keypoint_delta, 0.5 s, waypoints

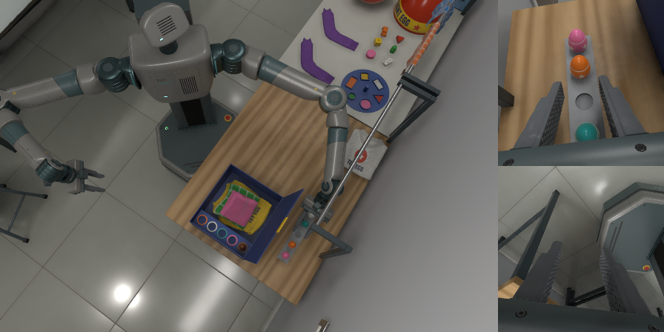R -619 1473 381, 34 94 6, -17 0 98, 51. L 240 1513 180, -39 70 -59, -83 0 55, 47. Base. Camera 1586, 1 95 30, 100 -1 0

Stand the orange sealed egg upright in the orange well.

R500500500500500500500500500 L467541452500499500501499500 B500500500
